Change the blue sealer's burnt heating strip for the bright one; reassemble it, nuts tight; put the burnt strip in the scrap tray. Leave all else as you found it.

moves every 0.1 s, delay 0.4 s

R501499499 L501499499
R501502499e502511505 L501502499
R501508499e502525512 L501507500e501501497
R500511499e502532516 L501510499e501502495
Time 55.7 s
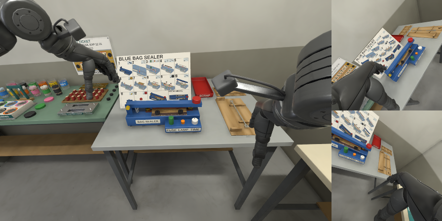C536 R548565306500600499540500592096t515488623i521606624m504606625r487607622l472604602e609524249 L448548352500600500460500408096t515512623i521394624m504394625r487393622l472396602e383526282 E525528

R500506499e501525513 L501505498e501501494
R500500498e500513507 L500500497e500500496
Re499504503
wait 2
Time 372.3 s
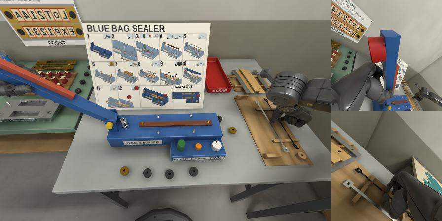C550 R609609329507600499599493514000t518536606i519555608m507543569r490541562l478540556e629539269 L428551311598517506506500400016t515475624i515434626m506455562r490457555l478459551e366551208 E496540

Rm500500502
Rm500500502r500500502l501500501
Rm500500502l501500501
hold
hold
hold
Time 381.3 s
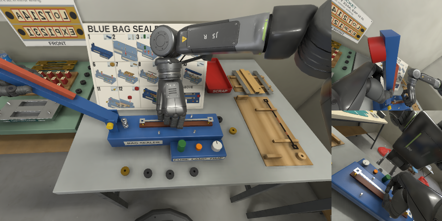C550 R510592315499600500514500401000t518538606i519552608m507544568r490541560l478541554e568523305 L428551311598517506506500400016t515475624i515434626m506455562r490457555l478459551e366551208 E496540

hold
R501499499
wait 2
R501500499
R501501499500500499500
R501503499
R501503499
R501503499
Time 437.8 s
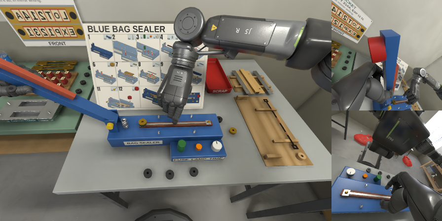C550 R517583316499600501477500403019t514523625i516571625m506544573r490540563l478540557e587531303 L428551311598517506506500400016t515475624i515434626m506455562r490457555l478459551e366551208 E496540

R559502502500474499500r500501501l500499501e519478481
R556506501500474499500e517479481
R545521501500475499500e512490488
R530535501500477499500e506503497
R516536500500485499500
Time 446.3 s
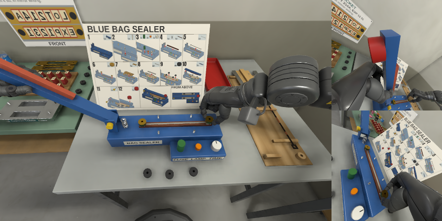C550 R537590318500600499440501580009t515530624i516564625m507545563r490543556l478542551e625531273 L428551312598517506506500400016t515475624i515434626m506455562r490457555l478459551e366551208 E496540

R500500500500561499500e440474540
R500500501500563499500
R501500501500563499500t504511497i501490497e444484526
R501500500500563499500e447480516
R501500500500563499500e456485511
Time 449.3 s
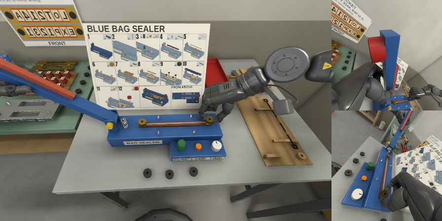C550 R537590318500600500402500518009t517530624i515564625m507545563r490543556l478542551e620517272 L428551311598517506506500400016t515475624i515434626m506455562r490457555l478459551e366551208 E496540

R501500500500452500500t500498500i500503500
R501499500500445500500t500496500i500504500
R500500500500440500500i500503500
R500499499500438500500t499497500m500499504r500499502l500499501e459503538
R501499498500438500500m500500506r500498506l501498506
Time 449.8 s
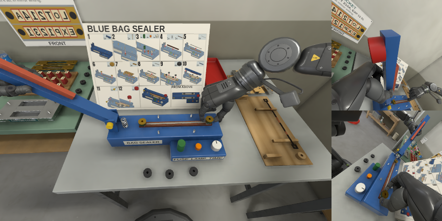C550 R536589317500600499401500484013t517528625i515566625m507545563r490543556l478542551e619524276 L428551311598517506506500400016t515475624i515434626m506455562r490457555l478459551e366551208 E496540

R501499498500438500500m500500506r500499504l500499504e456494527
R501500499501438499500t499500500m499500506r500499507l500499503
R501499500501438499500m499500502l501498503e461492517
R502500500501438499500m500500502r500499505e465488511
R502499499500438499500m500500502r500500502e469477503
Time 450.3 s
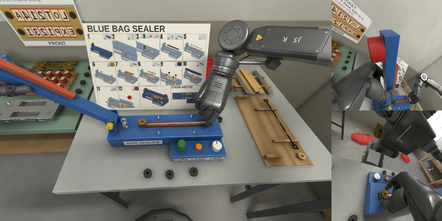C550 R536589317499600499479499402018t516524625i515570625m507544568r490541560l478540555e598527297 L428551311598517506506500400016t515475624i515434626m506455562r490457555l478459551e366551208 E496540

R501498499500438500500r500500501l500500501e472468496
R501499499500438500500m500500502l500501501e481472493
R502500499500437500500m500500502e496488495
R502500499500438500500l500501501
R501499500501438500500
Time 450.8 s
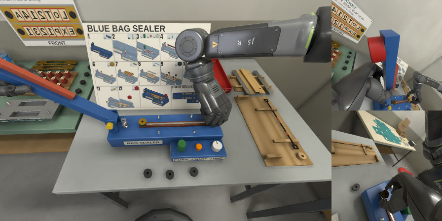C550 R537589317500600499571500430018t515524625i515570626m506544572r490540566l479538558e583522301 L428551311598517506506500400016t515475624i515434626m506455562r490457555l478459551e366551208 E496540

R501498499501438500500
R500498499500438500500
R501499499500438500500e544504479
R501499499500437501500
R501499499500437501500
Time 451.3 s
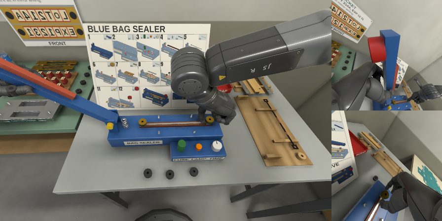C550 R537590318500600500590500545018t515524625i515570626m506544574r490540566l478539559e587514297 L428551311598517506506500400016t515475624i515434626m506455562r490457555l478459551e366551208 E496540

R501499499501440500500e556523462
R501499499501447500500
R501499499501451501500
R502499500500455501500
R502499501500459501500
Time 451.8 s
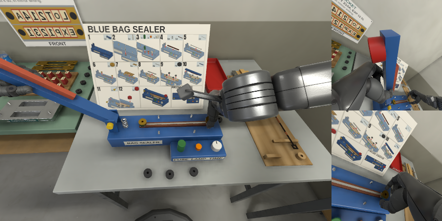C550 R536590317501600499499501600018t515524625i515570626m506544574r490540566l478539559e613521283 L428551311598517506506500400016t515475624i515434626m506455562r490457555l478459551e366551208 E496540

R501499501500461501500e510510488
R501499501500471501500
hold
hold
hold
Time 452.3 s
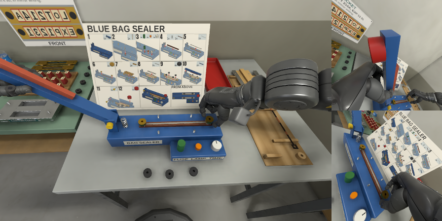C550 R536589317501600500428501570018t515524625i515570626m506544574r490540566l478539559e626531271 L428551311598517506506500400016t515475624i515434626m506455562r490457555l478459551e366551208 E496540

R501500499500500500500
Rt500502500i500499500
Rt500507500i500494500
R501500499
Rt499506500i500494500
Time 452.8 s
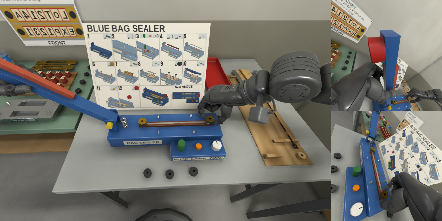C550 R536589317500600500420500560018t515524625i515570626m506544574r490540566l478539559e627531270 L428551311598517506506500400016t515475624i515434626m506455562r490457555l478459551e366551208 E496540

Rt499500499i500494500
R500500499500509500500t500505499i500496499
R500500499500524500500t501509497i501492497m500500498r500500498l501500499e498499504
R501500499500535500500t502513497i502490497m500500497r500500497l501500497e493502511
R501499499500541500500t501509498i501493498
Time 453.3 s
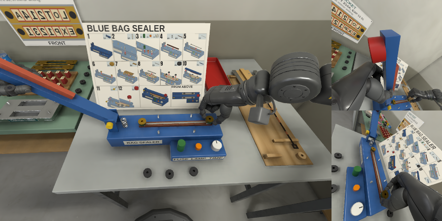C550 R536589317500600500420500560011t515528625i515565626m506544574r490540566l478539559e627531270 L428551311598517506506500400016t515475624i515434626m506455562r490457555l478459551e366551208 E496540

R501499500500546500500m500500497r500500497l501500497
R500499500500549500500t502508498i501491498m500500497r500500497
R500499500500554500500t502509498m500500497l500500498e454474539
R500499500500559500500t502511497i501490497m500500497r500500497l500500498
R501499500500563500500t503512497i502489497m500500497l500500498e440479538
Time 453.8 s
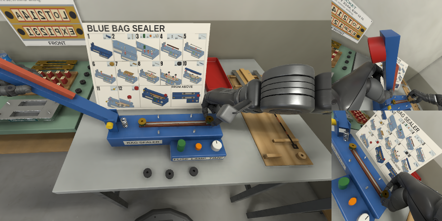C550 R537590317500600499461501592009t515530624i515564625m506544572r490540563l479539557e624531274 L428551311598517506506500400016t515475624i515434626m506455562r490457555l478459551e366551208 E496540

R500500500499563500500i501490497m500500497r500501497l500501498e441479529
R501499499499563499500m500500497l500501498e445477519
R501499499499564499500m500500497e449474510
R501499499499564500500e460482506
R501499500500563501500m500501498r500501499l500501499
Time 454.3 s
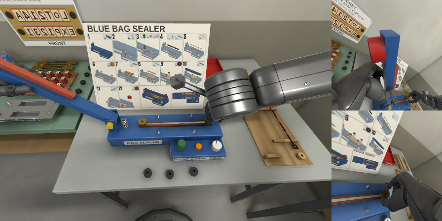C550 R537590318499600500566500575009t514530624i516563625m507544566r490540559l479540553e595518295 L428551311598517506506500400016t515475624i515434626m506455562r490457555l478459551e366551208 E496540

R501499499500564501500
R501499499499564501500e495508506
R501499500499563501500t504512497r499501499l500501500
R501499500500563501500
R501499499500564501500
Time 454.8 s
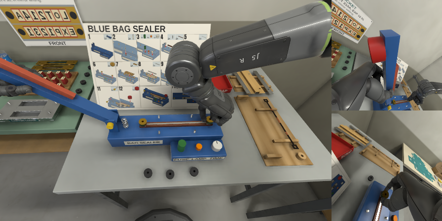C550 R537590317500600501599500484009t514530624i515563625m507545563r490541557l478541551e579512298 L428551311598517506506500400016t515475624i515434626m506455562r490457555l478459551e367551208 E496540

R501499499500564501500
R501499500500564502500e540510487
R501499500500563502500e548516483
R501499500500563502500
R501499500500564501500e550511470
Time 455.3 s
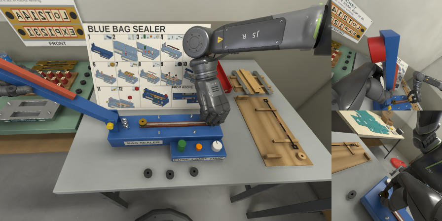C550 R537590317502600500517500401009t515530625i515564625m507545563r490542556l478542551e586517298 L428551311598517506506500400016t515475624i515434626m506455562r490457555l478459551e366551208 E496540

R501499500501564501500e551515465
R501498500501563502500
R501498500501560502500
R500498500501557502500
R500498500501542502500
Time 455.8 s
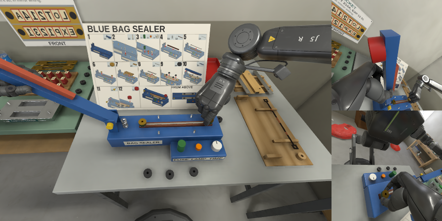C550 R537590317502600499426501433009t515531625i515564625m507545563r490542556l478542551e605522290 L428551311598517506506500400016t515475624i515434626m506455562r490457555l478459551e366551208 E496540

R500498499501521502500
R500498500
hold
R500498500500501501500
hold
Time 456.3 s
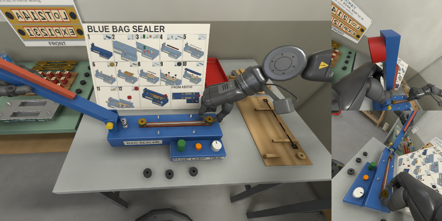C550 R537590317501600499401501517009t515531625i515564625m507545563r490542556l478542551e620520273 L428551311598517506506500400016t515475624i515434626m506455562r490457555l478459551e366551208 E496540

R500498499
hold
Rt501506499i501494499
Rt500501500i500500501e501502500
Rt500499500i500501500
Rt500499500i500502500
Rt501499499i500502499
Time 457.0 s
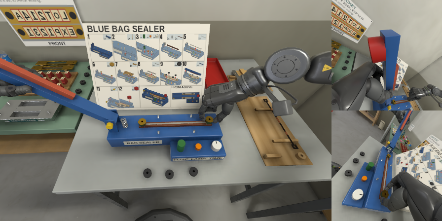C550 R536590317500600499402500519009t516530625i515564625m507545563r490542556l478542551e620519272 L428551311598517506506500400016t515475624i515434626m506455562r490457555l478459551e366551208 E496540

Rt501498500i500503500
Rt500495500i500504500m500499504r500500503l501498502
Rt499496500m500498507r500499504l500499503
Rm500499508r501497504l501498505
Rm500500506r500499505l500499503
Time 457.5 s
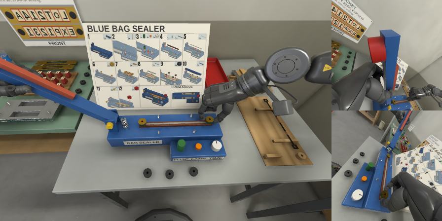C550 R536590317500600500402500519013t516527625i515566625m507545563r490542556l478542551e621519272 L428551311598517506506500400016t515475624i515434626m506455562r490457555l478459551e366551208 E496540

Rm500500505r500500504
Rm500500502r500501503l500500502
R501499499500490500500m500500502r500500502e502512506
R501499500500471499500r500500502
R502500500500457500500l501500502
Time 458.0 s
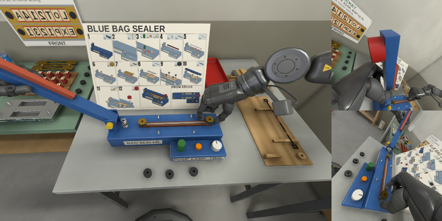C550 R536590317500600500402500519018t515523625i515570626m507543571r490540562l478540556e621519272 L428551311598517506506500400016t515475624i515434626m506455562r490457555l478459551e366551208 E496540

R501500500500448500500r500500501
R500500500500442500500
R500499499500438500500l500499501
R500499499500438500500e458501536
R501499499500437500500e455497530
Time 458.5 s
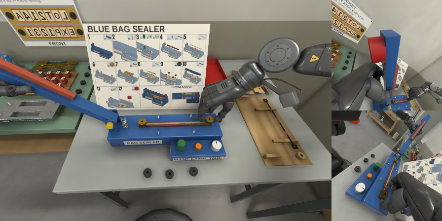C550 R537590318501600500401501484018t515523625i515570626m507543574r490541565l478540558e619525278 L428551311598517506506500400016t515475624i515434626m506455562r490457555l478459551e366551208 E496540

R501499499500437500500e454493526
R501499499500437499500
R501499499501437499500e464492514
R501500499501438500500e466479506
R502499499501438500500e470468498
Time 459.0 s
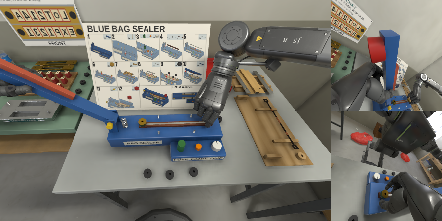C550 R536590317500600500479500402018t515523625i515570626m507543574r490540566l478539560e596527298 L428551311598517506506500400016t515475624i515434626m506455562r490457555l478459551e366551208 E496540

R502498499501437499500e477473496
R502499499500438499500
R501499499500438500500
R501499500500438500500
R501499500500437500500
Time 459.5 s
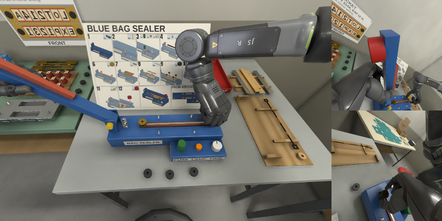C550 R536590317499600500572500430018t515523625i515570626m507543574r490540566l478539560e582519301 L428551311598517506506500400016t515475624i515434626m506455562r490457555l478459551e366551208 E496540

R501499499500438500500e531498486
R501499498500438500500
R501499499500438500500e547505475
R501499499500438500500
R501498499501438501500
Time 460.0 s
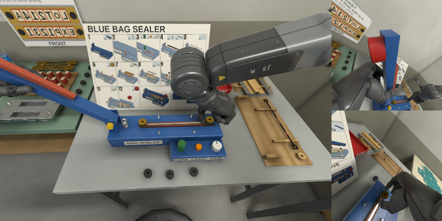C550 R537590318500600500594500534018t515523625i515570626m507543574r490540566l478539560e585516298 L428551311598517506506500400016t515475624i515434626m506455562r490457555l478459551e366551208 E496540

R501499499501442501500e553526461
R501499499500447501500
R501499500500452500500
R501499501500457501500
R501499501500460501500e515513484
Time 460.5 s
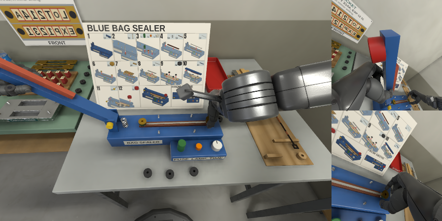C550 R536589317500600499500501600018t515523625i515570626m507543574r490540566l478539560e616523281 L428551311598517506506500400016t515475624i515434626m506455562r490457555l478459551e366551208 E496540

R501499501501466501500
R501499500501480501500
hold
hold
R501500499t500502500i500498500
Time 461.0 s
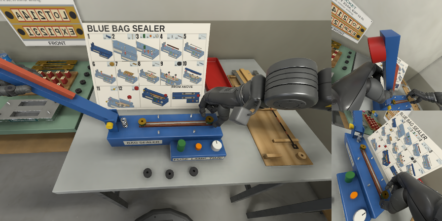C550 R536589317501600500428501569018t515523625i515570626m507543574r490540566l478539560e626532270 L428551311598517506506500400016t515475624i515434626m506455562r490457555l478459551e366551208 E496540

Rt500506500i500494500
hold
R501500499500502500500t500506500i500494500
R501500499500515500500t500500499i501493500
R501500499500530500500t500504499i500495499e496498506
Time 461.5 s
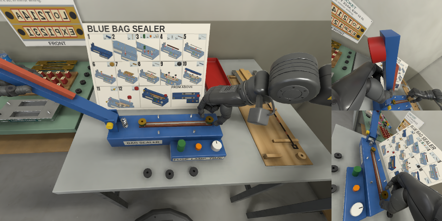C550 R536590317500600500420500560018t515524625i515570626m507543574r490540566l478539560e627533270 L428551311598517506506500400016t515475624i515434626m506455562r490457555l478459551e366551208 E496540

R501499499500538500500t501508498i501491497m500500498r500500498l501501498e491497513
R501499500500543500500t501512497i502487495m500500497r500500497
R501499500500547500500m500500497l501501497
R500499499500551500500t502512497i502488496m500500497r500500497
R500499499499557500500m500500497r500500497l500500498e450475541
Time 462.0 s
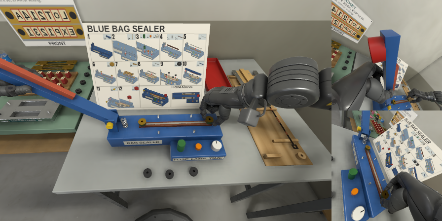C550 R536590317500600500440500580010t515528624i515564626m507543574r490540566l478539560e625532273 L428551311598517506506500400016t515475624i515434626m506455562r490457555l478459551e366551208 E496540

R501499499499561500500m500500497l500500498
R501499499500563499500i501488497m500500497r500500497l500500498e442480535
R500499499500562499500e442475524
R501499499500563499500m500500497r500501497l500501498e444469513
R501499499500563500500e454478508
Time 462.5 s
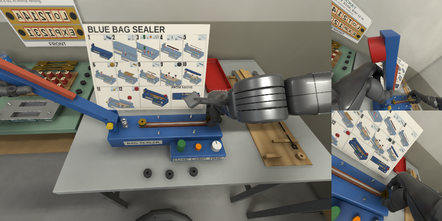C550 R536590317500600499526501597008t514530624i516563625m507544569r490540561l479540556e604522291 L428551311598517506506500400016t515475624i515434626m506455562r490457555l478459551e366551208 E496540

R501499499500564500500m500500497r500501498l500501498e468492508
R501499500499563501500
R501499499500563501500
R501499499500562500500m500501499r499501499l500501499e499507504
R501499499500562500500
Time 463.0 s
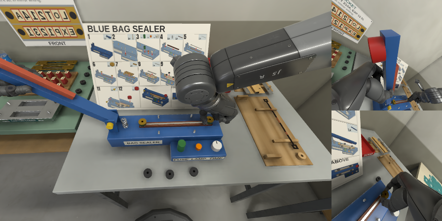C550 R537590317501600500598499519008t514530624i515563626m507544565r490541558l478541553e581512298 L428551311598517506506500400016t515475624i515434626m506455562r490457555l478459551e366551208 E496540

R501499500500562501500
R501499499500561501500
R501499499500562500500
R501499500500562500500e539509486
R501499500501562501500e549515480
